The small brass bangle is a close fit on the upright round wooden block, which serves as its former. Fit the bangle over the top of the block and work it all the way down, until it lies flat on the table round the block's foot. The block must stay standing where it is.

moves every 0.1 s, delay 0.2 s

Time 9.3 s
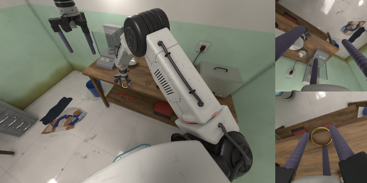C552 R476658392500600501401500487066e511527327 L438560366500600500408500462116e429499268

Re518506515
Re518507514
R500501499500500500500e514507511
R498502496503500499500e501503502
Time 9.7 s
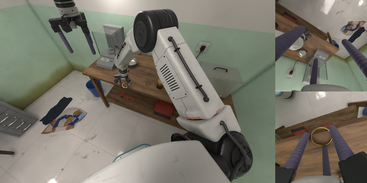C552 R476658392500600501401500487065e517527331 L438561366500600500408500462116e429499268

R497503494506500498500e489499494
R498504495508500497500e484498490
R499505498508500497491
hold
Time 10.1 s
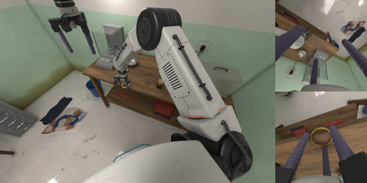C552 R475659390503600508401504487065e516526329 L438560366500600500408500462116e429499267

R500502499501500500500
hold
R501499499
R503491499498500500500
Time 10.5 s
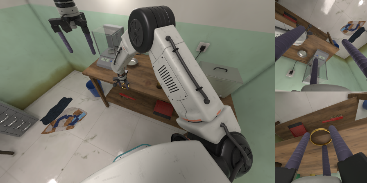C552 R475659391505599515401507488062e513525327 L438560366500600500408500462116e429499268

R509479499498500500493
R521469499498500501504
R534467498
R543473498498500501500
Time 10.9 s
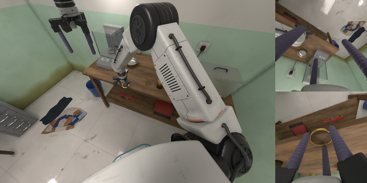C552 R478654390505599513401507487062e519519325 L438561366500600500408500462116e430499267

R548479498
R550483498498500500500
R549484498498500500500
R549484498e539489499
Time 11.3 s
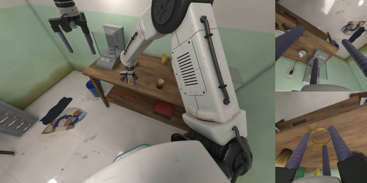C552 R494644389503599511401505487062e530511324 L438560366500600500408500462116e429499268

R550485497498500500500e539490498
R551488497e537493498
R551492497498501500500
R551496497
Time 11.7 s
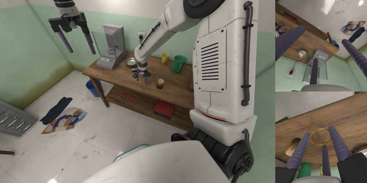C552 R516637388502600508401504487062e548504322 L438560366500600500408500462116e429499268

R550498497498500500500
R546499497
R541500497499500500500
R530500498499500500500
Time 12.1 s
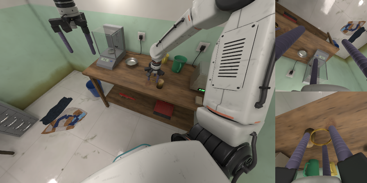C552 R538636387501600505401502487062e564502319 L438561366500600500408500462116e429499268

R518499498498500500500
R508499498
hold
hold
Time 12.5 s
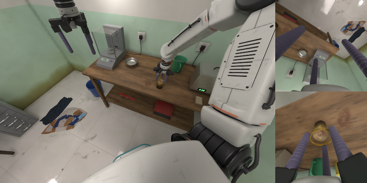C552 R552636387500600503401501487062e574503318 L438560366500600500408500462116e428499268

hold
hold
hold
hold
